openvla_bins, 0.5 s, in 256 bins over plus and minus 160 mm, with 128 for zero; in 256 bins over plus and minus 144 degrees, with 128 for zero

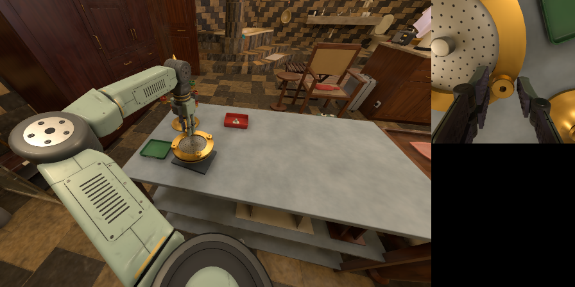R -128 -65 652, 0 72 69, -84 -38 39, 33. Base. Head -3 44. Camera 524, 0 -72 -69

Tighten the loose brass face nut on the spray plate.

128 128 128 128 87 89 69 128 128 128 128 128
